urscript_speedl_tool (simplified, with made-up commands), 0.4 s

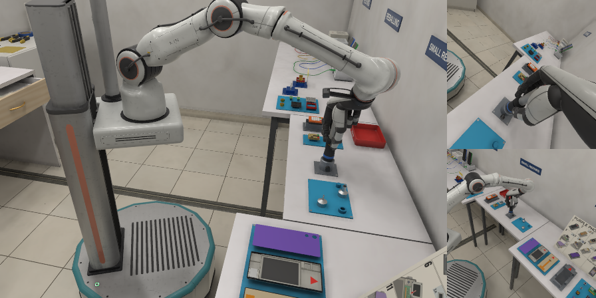R 365 506 901, 0 100 -1, 1 1 100, 26, tips 22 42 176, 34 89 178, 8 89 178, -14 57 86, -30 57 77. Camera 621, 1 52 85, 100 -3 0

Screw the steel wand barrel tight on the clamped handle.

speedl(in_tool([0.001, 0.001, -0.002, -0.01, 0.00, 1.57]), a=5)
rq_move(234)
set_thumb([-0.002, 0.002, -0.002])
set_index([0.000, 0.000, 0.000])
set_middle([0.000, 0.000, 0.000])
set_ring([-0.002, 0.001, -0.009])
set_little([-0.001, 0.003, -0.008])
